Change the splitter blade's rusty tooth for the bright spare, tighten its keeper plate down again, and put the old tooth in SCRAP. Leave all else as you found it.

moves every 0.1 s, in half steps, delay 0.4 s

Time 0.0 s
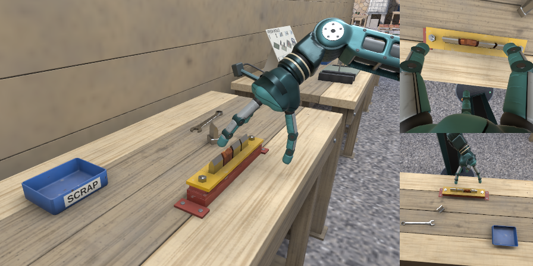C523 R533570401468594515580518558148t500416653i573542653m427542653e627525379

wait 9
R502498499
R504492495501496506500t500506500i495497500m505497500
R510484493504490512500t500512500i490494500m510494500
R517476489506486520500t500511500i490494500m510494500
R519470485506484524500t500509500i491495500m509495500
R520468483506482524500t500506500i491495500m509495500
R519466484508482523500t500505500i491495500m509495500
R518470486508484523500t500505500i491495500m509495500
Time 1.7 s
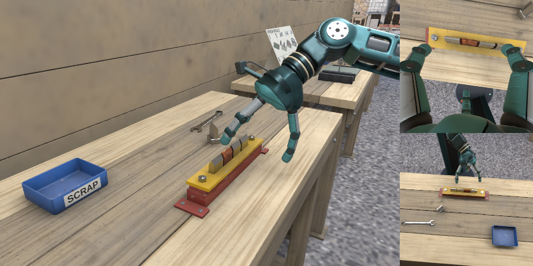C523 R534568400464592515577520560139t500422653i567539653m433539653e630525378

R514474488508488520500t500507500i491495500m509495500
R512480489507490517500t500508500i491495500m509495500
R510484493505492513500t500508500i490494500m510494500
R507492496t500508499i490494499m510494499
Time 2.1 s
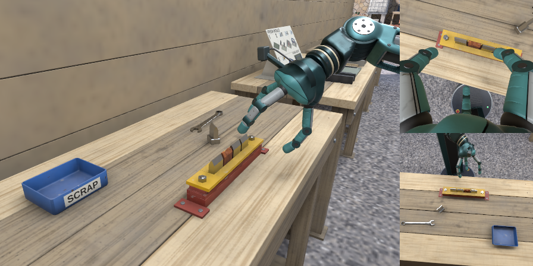C523 R538561397446583514564530571114t500432653i556532653m444532653e640525374

R502498499501498502500t500508500i490494495m510494495
Rt500508500i490494489m510494489
R498500501t500509500i489494485m511494485
Rt500512494i490494489m510494489
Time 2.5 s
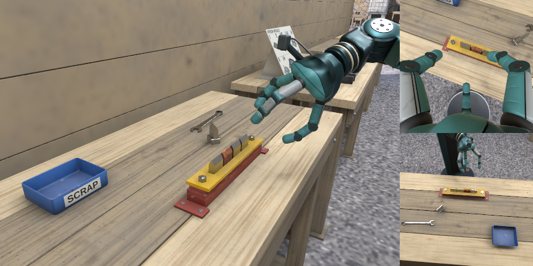C523 R540556394435575513554534577092t500441653i545526653m455526653e646524370

Rt500512490i490495494m509495494
Rt500511486i492496498m508496498 B506500500
Rt500511489i496498499m504498499 B518500500
Rt500509494i497498500m503498500 B533500500
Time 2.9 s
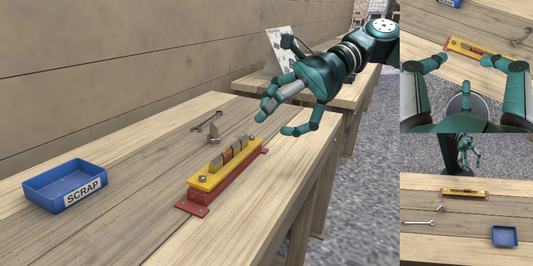C523 R540556394434574513553534578064t500451653i531518642m469518643e646524370

Rt500507498i499499500 B545500500
Rt500505499 B554500500
Rt500495503i499499499m501499499 B560500500
Rt500498500i496498498m504498498 B563500500
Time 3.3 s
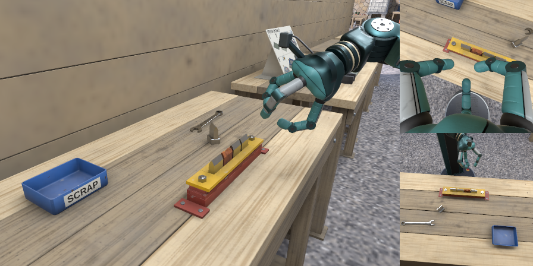C523 R539555395434574513553534578039t500467639i522512637m478513637e643524371

Rt500503499i499500500m500500499 B561500501
Rt500506498m499500500 B555500501
Ri502501501m498501501 B547500500
B536500500
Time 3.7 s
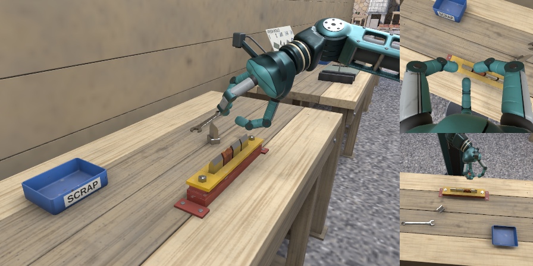C523 R515556398434574513553534578033t500473637i520512636m480512637e621524374

B523500500
hold
hold
R510498497500500500500 B500500500
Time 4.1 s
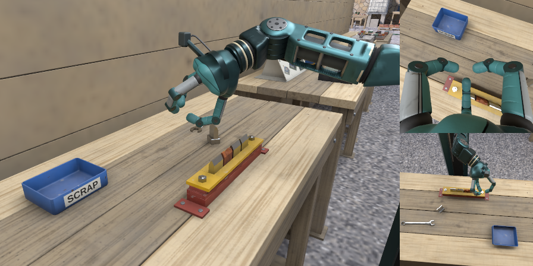C523 R492556401435575513553534578030t500476636i519511636m480511636e598524377

R515508490499498489500
R517522485499496476500
R524534476497494463500
R536540470496492457500
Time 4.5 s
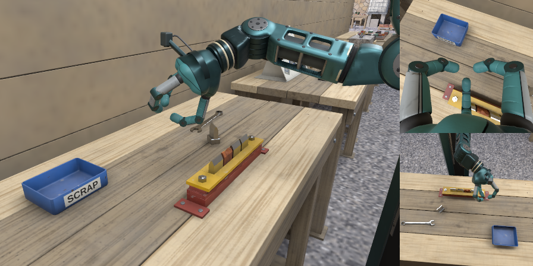C523 R486556402434575513553534578030t500476636i520512636m480512636e592524378

R546542467494492454500
R546540467494492454500
R541538470496492457500
R532534474494492463500
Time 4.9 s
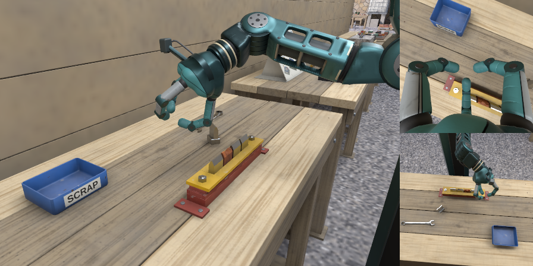C523 R490560399446584510556526579030t500476636i520512636m480512636e591524379

R527530479494494467500
R523524484495494473500
R519518485496496479500
R514512488497496486500
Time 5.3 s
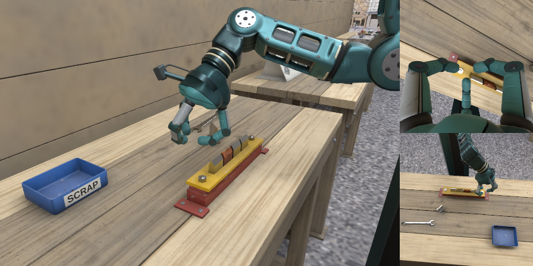C523 R500569392476597505557510581030t500476636i520512636m480512636e586525382

R508508494498498492500
hold
R500500500
hold
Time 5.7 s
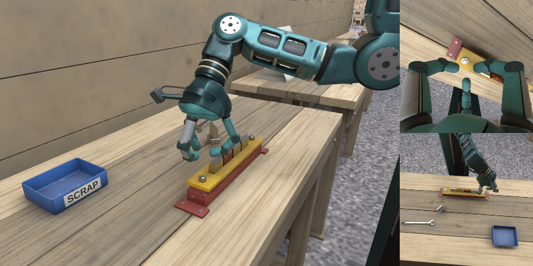C523 R506575388496600501555502584030t500476636i520512636m480512636e581525384

hold
R497516499500496500500
R494532501502494499500
R494540501502494499500
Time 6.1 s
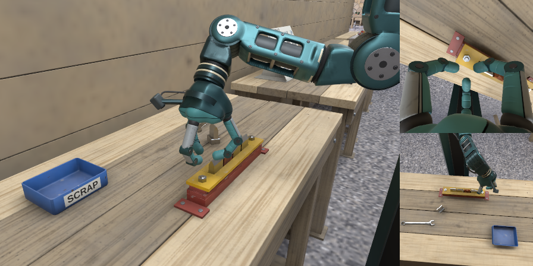C523 R507576387499600500554500584030t500476636i520512636m480512636e580525384

R496540500500496500500
R498536501
R500532500
R500524500
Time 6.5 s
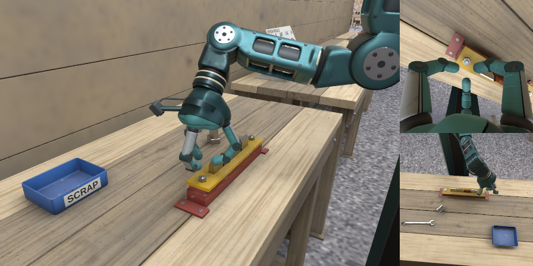C523 R507580387500600501552500585030t500476636i520512636m480512636e580525384

R500516500
hold
R500502500
hold
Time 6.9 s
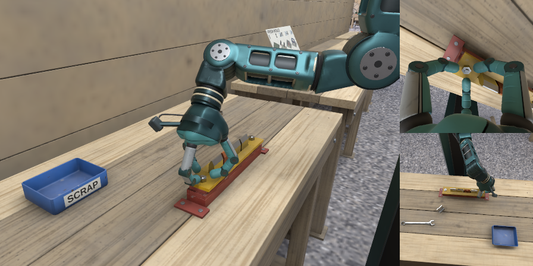C523 R506588387500600500551500586030t500476636i520512636m480512636e579525385

Rt500505500i496498500m504498500
hold
Ri496498500m504498500
Rt500504500i496498500m504498500
hold
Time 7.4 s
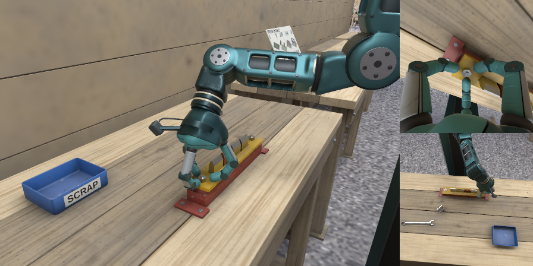C523 R506589387500600500551500586030t500476636i520512636m480512636e579525385

Rt500500499i498499499m502499499
Rt500502498i495497497m505497497
Rt500500499i499499500m501499500
R500500500500482500500t500502499i497498498m503498498
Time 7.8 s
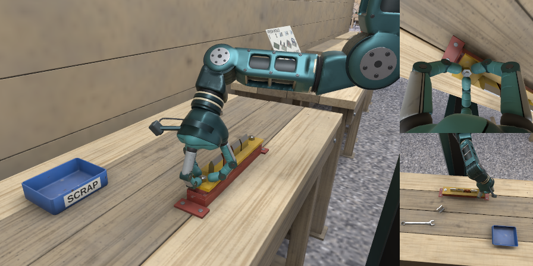C523 R506589387500600500551500586020t500482636i516509636m484509636e579525385

R500500500500454500500t500503499i495497497m505497497
R498500501500434500500t500504499i494496496m506497496
R497500499499426498500
R499500498499438498500t500501499i497498498m503498498
R499500498500464500500t500499500i501500500m501500500
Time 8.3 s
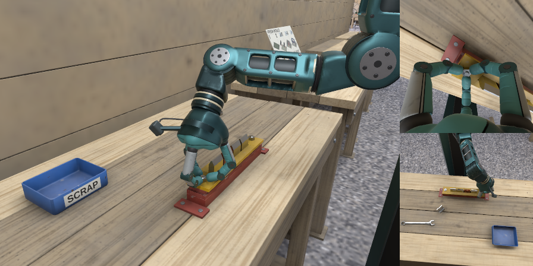C523 R506589387500600500547500588015t500484635i513508636m487508636e578525385

R499500498500508500500t500498500i501501500m499500500
R500500500500560500500t500498500i502501500m498501500
R500500500500596500500t500497500i502501500m498501500
R502500499500608500500t500497500i503502500m497501500
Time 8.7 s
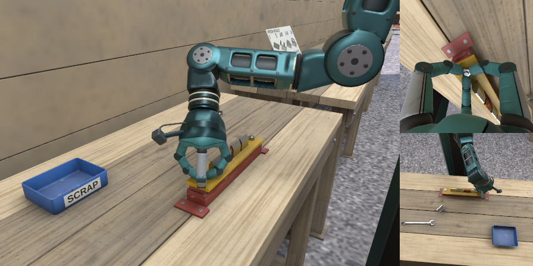C523 R506589387500600500501500600013t500485635i513507635m487507635e570524387

R502500499500608500500t500500501i499500500m501500500
R500500500500606500500t500504500i496498499m504498499
R499500498501586502500t500506499i493496497m507496497
R499500498501548502500t500501501i500500501m501500501
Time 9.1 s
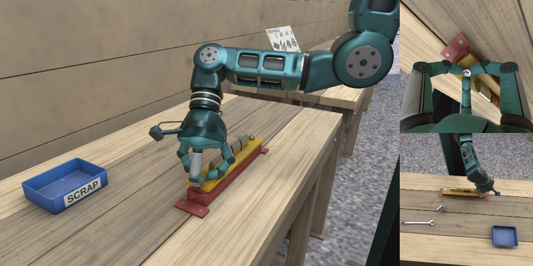C523 R506589387500600500534500594018t500482635i515508636m485509636e575525386

R500500500501518502500t500499500i500500501m500500501
Rt500501499i497498498m502499498
Rt500504497i494497496m506497496
R499500498500500500500t500502499i496498498m503498498
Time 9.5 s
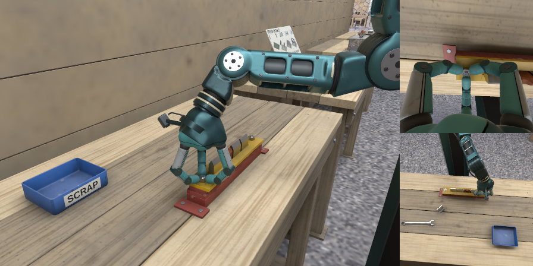C523 R506589387501600500588499547014t500484635i513508635m487508635e586525383

R499500498
hold
Ri496498497m503498498
hold
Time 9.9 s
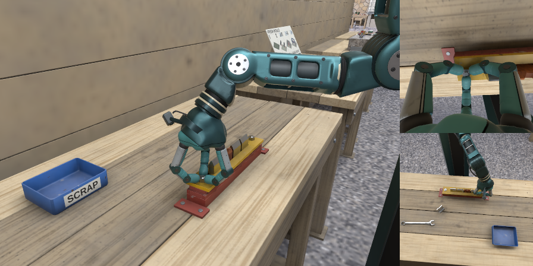C523 R506589387500600501592500540013t500485635i513507635m487507635e587525383

Ri497498498
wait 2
R500500500499456498500
R500502500499412498500
R498502501500394500500
R498500501500392500500t500502499
R498500501500392500500
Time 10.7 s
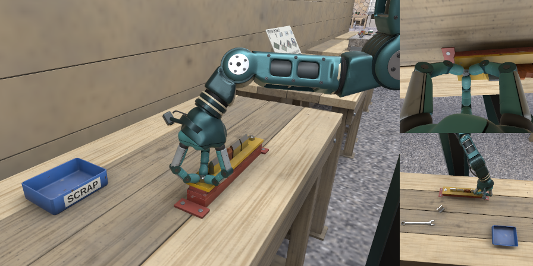C523 R506589387500600500592500540013t500485635i513507635m487507635e587525383

R499502498500398500500t500501499
R499500498499432498500t500501500i499499500m501500500
R499500498499476498500t500499500i501500500m499500500
R500502500502534499500t500498500i501501500
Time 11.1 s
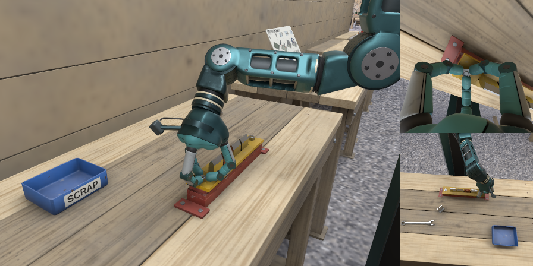C523 R506589387500600501544500590013t500485635i513507635m487507635e577525385

R500502500502582499500t500497500i502501500m499501500
R500500500500604500500t500497500i503502500m498501500
R500500500500608500500t500501501i500500501m499501501
R500500500500608500500t500502500i497499499m502499499
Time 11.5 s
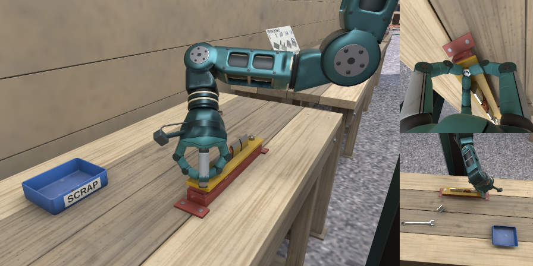C523 R506589387500600500497500600014t500485635i513507636m487508635e569524387

R500500500501600502500t500504499i494497498m505497498
R499500498499568503500t500504498i493496496m507496496
R499500498499524503500
R500500500500466500500t500504499
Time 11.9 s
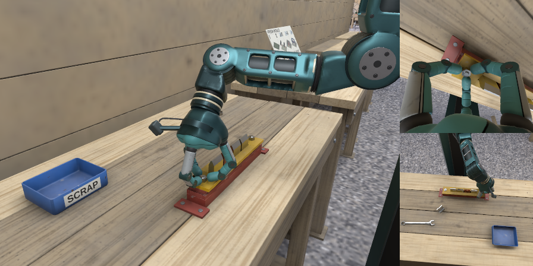C523 R506589387501600500560499580019t500482635i515509636m485509636e580525384

R500500500502418499500
R499500498500396500500t500502499i496498498m504498498
R499500498500392500500t500502498
R500500500500392500500t500502499
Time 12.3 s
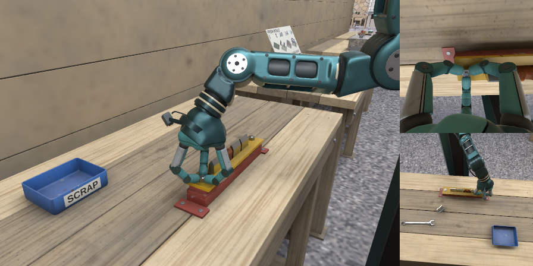C523 R506589387500600500591500542013t500485635i512507635m487508635e587525383

R500500500499398498500t500501499i497498498m503498498
R499500498499432498500t500501500i499499500m501499500
R499500498499476498500t500499500i501500500m499500500
R500500500500534500500i501501500m499501500
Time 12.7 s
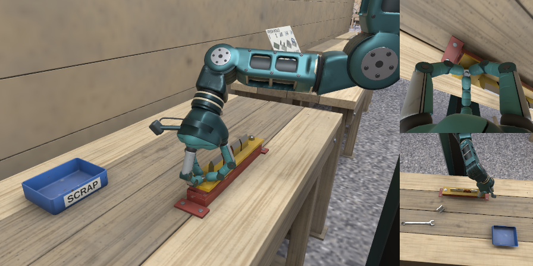C523 R506589387500600501545500590013t500485635i512507635m487508635e577525385

R500500500500582500500t500498500i502501500m498501500
R502500499500604500500t500497500i503501500
R500500500500608500500t500500501i500500501
R500500500501608502500t500503500i497498499m503498499
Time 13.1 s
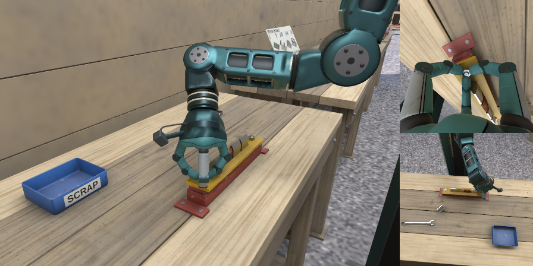C523 R506589387500600500496500600014t500485635i513507636m486508636e569524387

R500500500501602502500t500505498i493496497m506497497
R500500500501568502500t500505497i493496495m507496496
R499500498501524502500i494497496m505497497
R500500500501466502500t500503499i495497497m504498498
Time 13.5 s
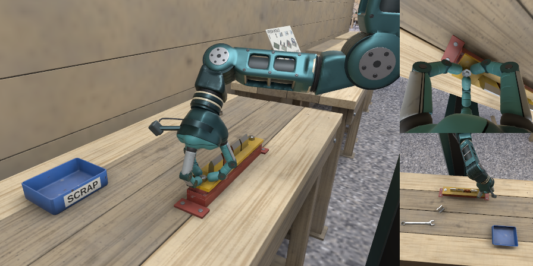C523 R506589387501600500560499580019t500482636i515509636m484509636e580525384

R500500500500418500500t500502500i497498498m503498499
R500500500500396500500m502499499
R500500500500392500500t500502499
R500500500500392500500i497498498
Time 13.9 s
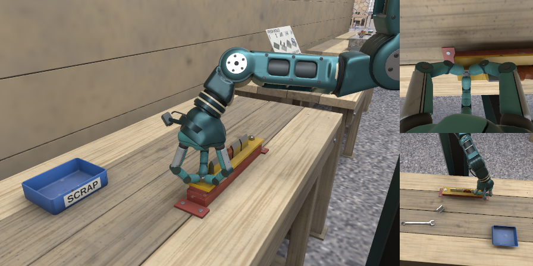C523 R506589387500600500591500542013t500485635i513507635m487507635e586525383

R500500500500400500500t500501499i498499499m502499499
R500500500499432498500t500501500i499500500m501500500
R500500500499476498500t500499500i501500500m499500500
R500500500500534500500i501501500
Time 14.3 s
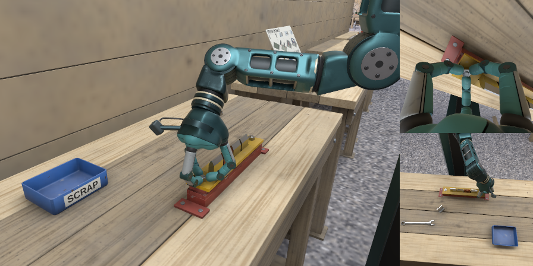C523 R506589387500600501544500590013t500485636i513507636m487508635e577525385

R500500500500582500500t500498500i502501500m498501500
R500500500500604500500t500497500i502501500m498501500
R500500500500608500500t500500501i500500501m499500501
R500500500501608502500t500503499i497498498m503498499
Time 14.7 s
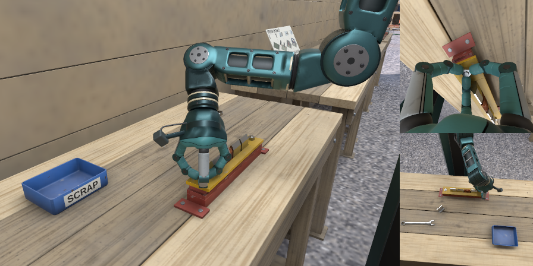C523 R506589387500600500496500600014t500485636i513508636m486508635e569524387

R500500500501600502500t500506498i494496497m506497498
R499498498499566503500t500506497i493496496m507496496
R499498498499532503500
Rm505497497
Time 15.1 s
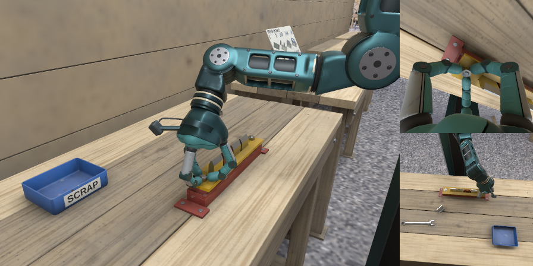C523 R506589387501600500560499580019t500482636i515509636m484509636e580525384

Rt500502499i496498498m504498498
Ri497498498m503499499
Rt500501499i498499499m502499499
R500500500502492499500t500500499i499499500m501500500
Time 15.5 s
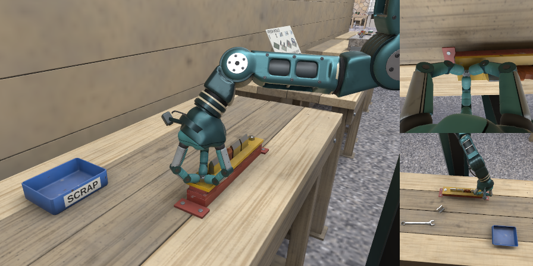C523 R506589387500600500591500540013t500486636i513507635m487508635e587525383

R500502500501456497500t500499500i499500500
R500502500499418498500m500501500
R500500500500396500500t500501500
R500500500500392500500i498499498m501499499
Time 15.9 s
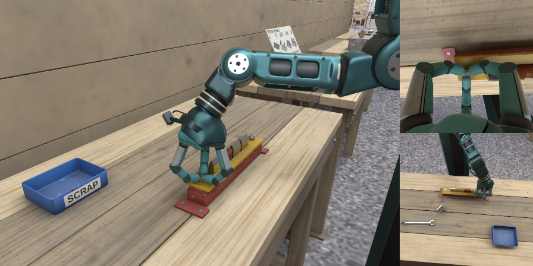C523 R506589387499600500591500540013t500485636i513507636m487508636e587525383

R500500500500392500500t500502499i497498498m503499498
R500500500499400498500i498499499m502499499
R499500498499432498500t500501500i499500500m501500500
R500500500499476498500t500499500i501500500m499501500
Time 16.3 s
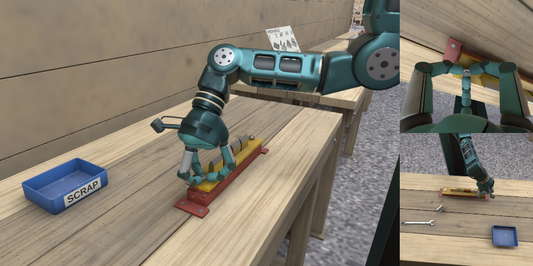C523 R506589387500600501553499585015t500484636i513508636m486508636e581525384

R500500500500534500500t500498500i502501500m498501500
R500500500500582500500t500497500i502501500m498501500
R500500500500604500500t500497500i503502500m497502500
R502500499500608500500t500502501i499499501m502499501
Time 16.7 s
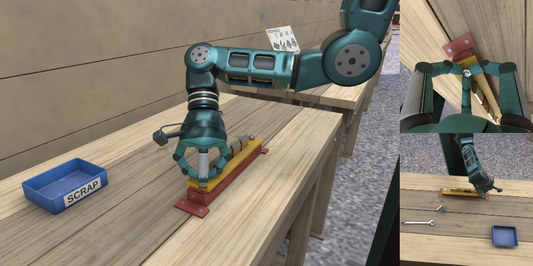C523 R506589387500600500496500600015t500485636i513508636m486508636e569524387

R502500499501608502500t500503499i498499499m502499499
R500500500501600502500t500502500i499499500m501499500
R500500500499568503500t500501499i499499499m501500499
R499498498501524502500t500503498i497498498m503498498
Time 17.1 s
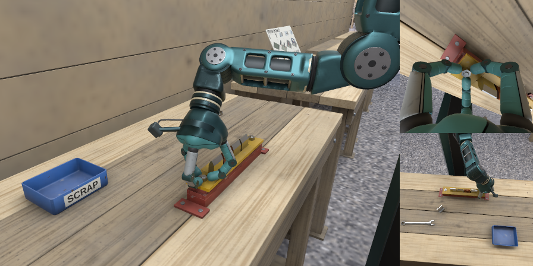C523 R506589387501600500552499586021t500481636i516509636m484510636e577525385

R500500500500466500500t500504498i494497497m505497497
R500500500500418500500t500502499i497498498m503498499
R500500500500396500500i497498498
R500500500500392500500t500502499i497498498m502499499
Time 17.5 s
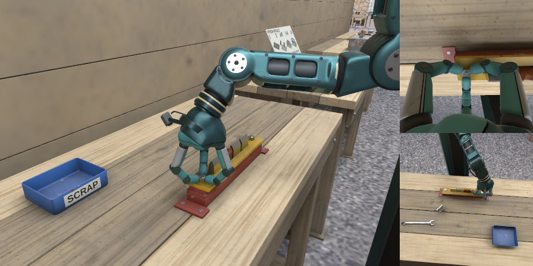C523 R506589387500600500591500542016t500484636i514508636m485508636e586525383

R498500501500392500500i496498497m503498498
R498500501500400500500i497498498m502499499
R500500500499432498500t500501500i499499500m501500500
R500500500499474498500t500499500i501500500m499500500
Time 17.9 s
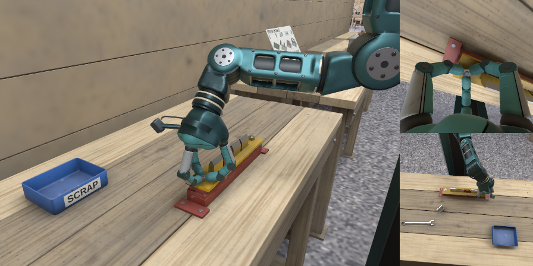C523 R506589387500600501553500585013t500485635i513508635m487507635e581525384

R498502501500534500500t500498500i501501500m499501500
R500502500500582500500t500497500i502501500m498501500
R502500499500604500500t500497500i503502500m498501500
R500498500500608500500t500500501i501500501m499501501
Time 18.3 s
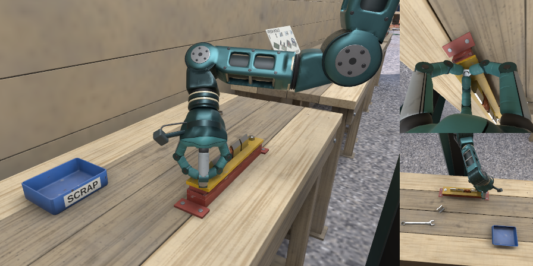C523 R506589387500600500497500600014t500485636i513508636m487508635e569524387

R500500500500608500500t500503499i497498499m502499499
R499500498501600502500t500505498i494497497m505497498
R499500498501568502500t500502501i499499501m501499501
R499498498501524502500t500500501i500500501m500500501
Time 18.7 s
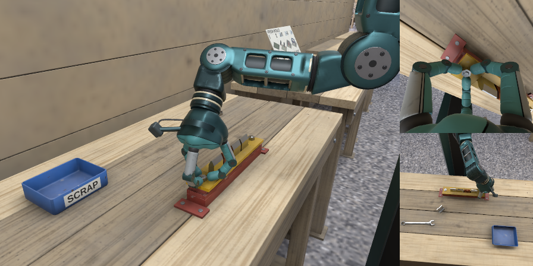C523 R506589387501600500552500586020t500482636i516509636m485509635e577525385

R500500500500466500500t500501499i497498498m502499498
R502502499500418500500t500502498m503498497
R500502500500396500500
R500500500500392500500
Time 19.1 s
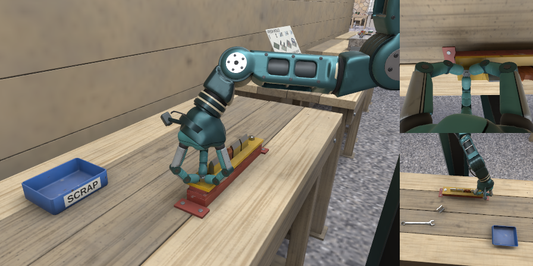C523 R506589387500600500591500542015t500485636i514508636m486508636e586525383

R500500500500392500500t500503498i496497497m503498498
R500500500499398498500i496498498m503498499
R499498498499432498500t500501500i499499500m501499500
R500498500499476498500t500499500i501500500m499500500
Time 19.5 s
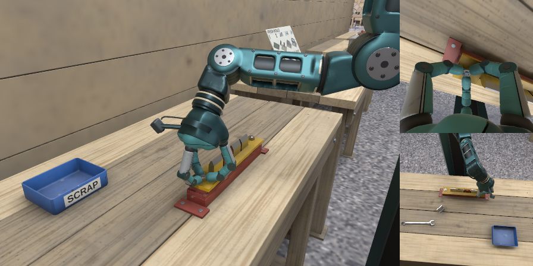C523 R506589387500600501553499585014t500485635i513508635m487508634e581525384

R500500500500534500500t500498500i501501500m499501500
R500500500500582500500t500497500i502501500m498501500
R500500500500604500500t500497500i503502500m498501500
R500500500500608500500t500500501i501501501m499501501
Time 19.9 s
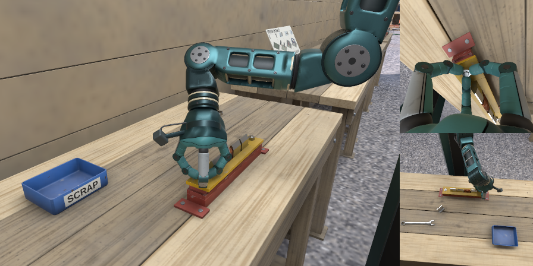C523 R506589387500600500496500600014t500485635i513508636m487508635e569524387

R500500500501608502500t500503500i497498499m502499500
R500500500501600502500t500505498i494497497m505497498
R499500498499568503500t500505497i493496496m507496496
R499498498499524503500
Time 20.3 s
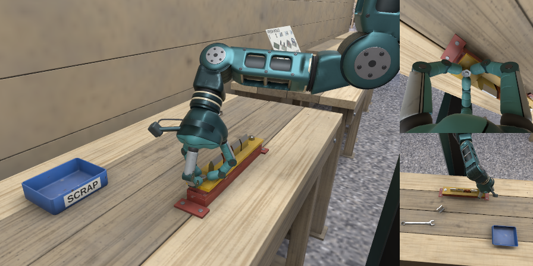C523 R506589387501600500552500586020t500481636i515509635m484509635e577525385

R500500500500466500500t500503499
R500500500502418499500
R500500500502396499500t500501500i497498499m502499499
R500500500500392500500t500502499m503498498
